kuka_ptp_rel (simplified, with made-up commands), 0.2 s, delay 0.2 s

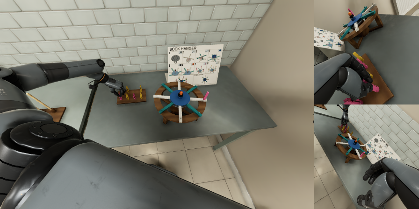R joints 56 129 -56 116 149 -60 -56, 421 -418 1152, 1 0 -100, 62 79 0, 38, tips 17 20 124, 26 74 124, 6 74 124, -13 40 67. L joints 34 89 -57 88 132 -53 -80, 489 445 875, -1 2 -100, -40 91 2, 0, tips 18 -38 122, 24 -51 124, 6 -57 124, -13 -40 60. Torso joints 700. Base. Camera 119 25 1445, 55 20 -81, 35 -94 0

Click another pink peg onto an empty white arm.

R: GRIP(38.0)
L: PTP_REL {A1 0.83, A2 2.75, A3 1.30, A4 2.70, A5 0.45, A6 -1.15, A7 2.24}
L: SET_thumb({thumb_x -0.9, thumb_y -0.1, thumb_z -0.1})
